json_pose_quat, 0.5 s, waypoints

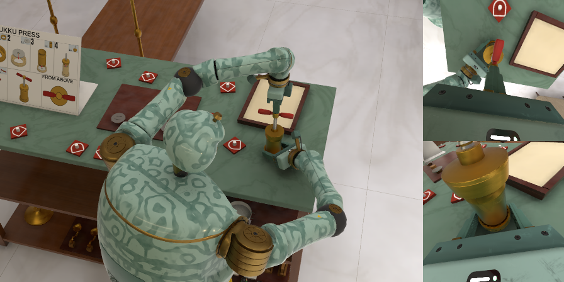R 617 75 17, 19 88 -44, 98 -21 0, 67. L 619 77 211, 1 -1 -100, 89 45 1, 0. Base. Camera -494 -708 1507, 49 48 -73, 68 -74 -3
{"right": {"position": [0.617, 0.075, 0.017], "rotation": [0.331, -0.661, -0.533, -0.412], "gripper": 0.067}, "left": {"position": [0.619, 0.077, 0.211], "rotation": [0.005, 0.526, 0.850, 0.000], "gripper": 0.000}, "base": [0.000, 0.000, 0.000]}

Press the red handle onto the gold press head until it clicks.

{"right": {"rotation": [0.331, -0.660, -0.533, -0.413], "gripper": 0.057}, "left": {"position": [0.619, 0.077, 0.209], "rotation": [0.002, 0.526, 0.851, 0.000]}}
